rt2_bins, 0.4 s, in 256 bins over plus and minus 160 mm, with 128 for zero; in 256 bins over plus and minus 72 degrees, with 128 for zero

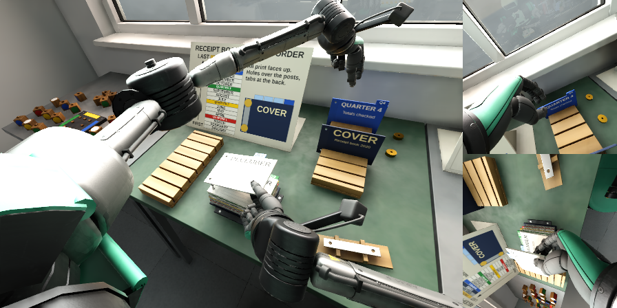R 371 211 869, 58 81 -10, 5 -17 -98, 0, tips 15 40 124, 24 53 125, 5 53 125, -10 42 56, -22 42 51. L 755 151 954, 19 -22 -96, -97 -17 -15, 14, tips 15 -32 124, 24 -61 125, 6 -61 125, -10 -40 66, -21 -39 59. Base. Head 38 36. Camera 152 54 1239, 52 50 -70, 60 -79 -12

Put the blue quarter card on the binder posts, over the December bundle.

0 128 128 128 128 128 128 255 128 128 128 128 128 128 128 128 128 128 128 128 128 128 128 153 120 86 130 123 130 218 128 128 128 128 128 128 128 128 128 128 128 128 128 128 128 128 128 128 128 128
